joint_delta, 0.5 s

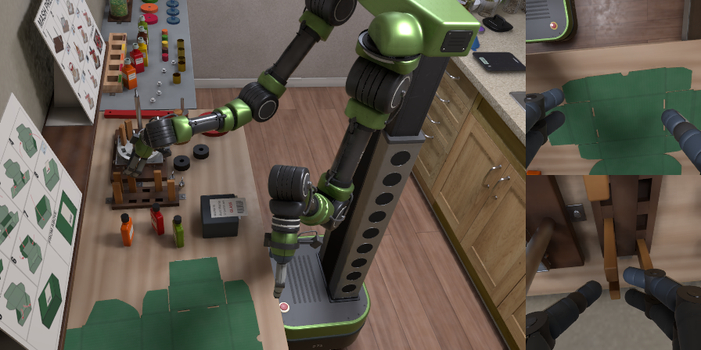R joints -28 35 64 -48 -95 -56, 711 -10 124, 49 0 -87, 1 100 0, 20, tips 0 -19 146, 12 18 147, -12 18 147. L joints 42 10 135 -25 -110 -158, 342 510 263, 0 0 -100, 17 98 0, 90, tips 0 54 145, 12 -53 147, -12 -53 147. Torso joints 687. Base. Camera 550 1103 1170, -17 -70 -69, -98 15 9

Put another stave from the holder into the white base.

R501496471502524524500t500500500i500500500m500500500 L500500499500500500499t500500500i500500499m500500499 B500500500
